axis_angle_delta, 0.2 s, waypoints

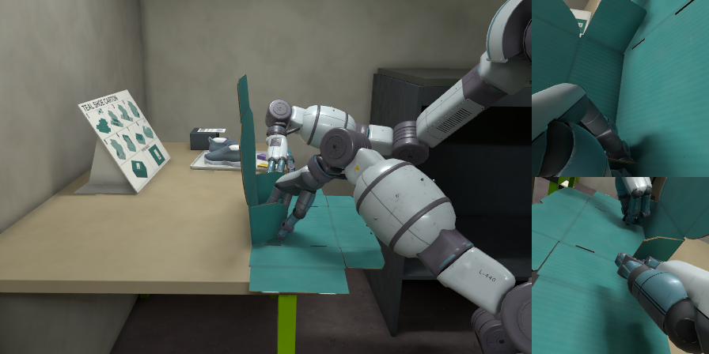R 686 -354 780, -12 10 -99, 19 98 8, 35, tips 72 128 92, 37 177 119, 7 190 126. L 680 29 806, 36 26 -90, -62 78 -3, 0, tips 22 -46 153, 31 -61 152, 7 -66 154. Base. Camera 636 969 1217, 7 -95 -29, -100 -8 1

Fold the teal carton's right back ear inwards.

right position: -2.4 2.0 0.1; rotation: 0.08 0.36 -0.93 3.5; gripper: 3.5; thumb: 0.1 0.0 0.0; index: 0.2 0.0 0.1
left position: -0.1 -0.1 -1.9; rotation: 0.62 0.67 -0.41 1.1; thumb: 0.4 -3.6 -1.6; index: -0.3 1.8 -0.9; middle: 0.0 1.2 -0.7
